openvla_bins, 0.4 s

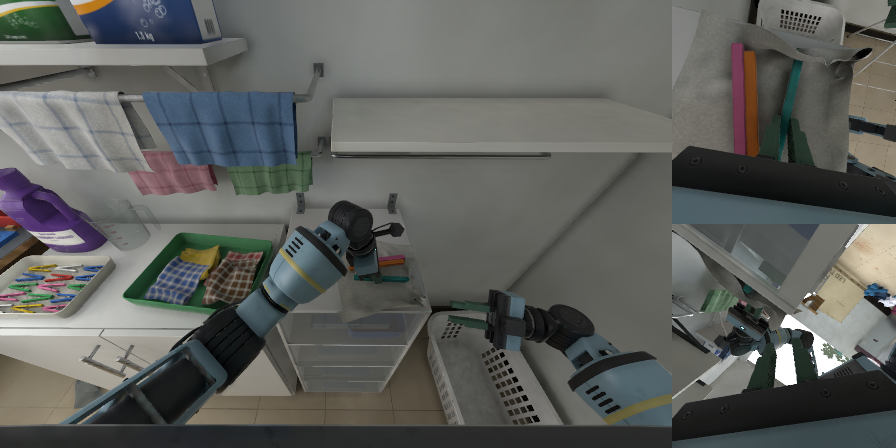R 267 196 498, -98 -9 15, -9 100 2, 22. L 107 137 586, 38 69 62, -4 68 -73, 11. Base. Head 0 43. Camera 1396, 0 -73 -68

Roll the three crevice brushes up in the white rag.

128 128 128 128 128 128 52 125 128 128 128 128 128 17 128 128 128 128 128
